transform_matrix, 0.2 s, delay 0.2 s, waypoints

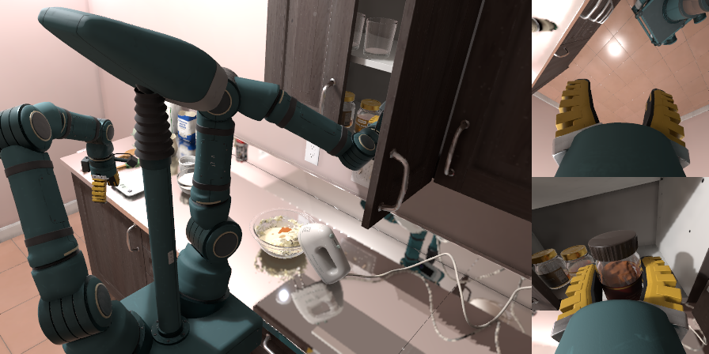R -148 -610 570, 10 -99 -1, -99 -10 0, 51. L 450 -100 304, 1 0 -100, -62 78 0, 69. Camera -618 387 1020, 58 -64 -51, -72 -69 5
right matrix: -0.003 -0.995 0.102 -0.148 -0.006 -0.102 -0.995 -0.610 1.000 -0.004 -0.006 0.570; gripper: 0.051
left matrix: -0.781 -0.625 0.007 0.450 -0.625 0.781 0.000 -0.100 -0.006 -0.004 -1.000 0.304; gripper: 0.069

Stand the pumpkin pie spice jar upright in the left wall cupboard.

right matrix: -0.002 -0.991 0.137 -0.148 -0.005 -0.137 -0.991 -0.643 1.000 -0.003 -0.005 0.570; gripper: 0.041
left matrix: -0.778 -0.628 0.005 0.450 -0.628 0.778 0.000 -0.100 -0.004 -0.003 -1.000 0.304; gripper: 0.068
